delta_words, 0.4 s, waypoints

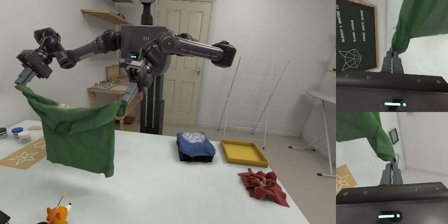R -536 153 635, -13 61 -78, -20 -79 -59, 4. L -119 157 518, -27 61 -75, 12 79 60, 3. Base. Camera 548, 2 34 94, 100 -7 0

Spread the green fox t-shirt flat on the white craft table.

R left 1 down 26 near 43 tipnear 2 tipleft 1 open 2 L right 9 down 25 near 38 tipnear 2 tipleft 1 open 2 B500500500
